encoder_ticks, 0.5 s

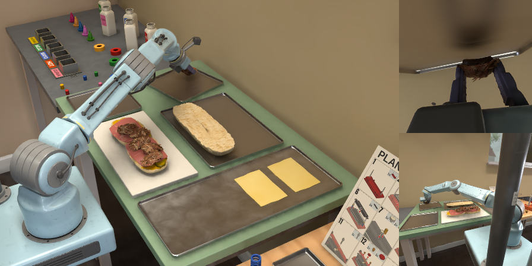R joints -28 75 44 41 -94 58 -135, 724 485 915, 62 14 -77, -21 98 1, 36. Torso joints 525. Base. Camera -65 -1098 1787, 38 75 -55, 88 -48 -4
1733,2896,2546,2514,977,2708,517,36,525,0,0,2048

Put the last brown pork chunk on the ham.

1726,2717,2470,2814,902,2922,912,36,526,0,0,2048
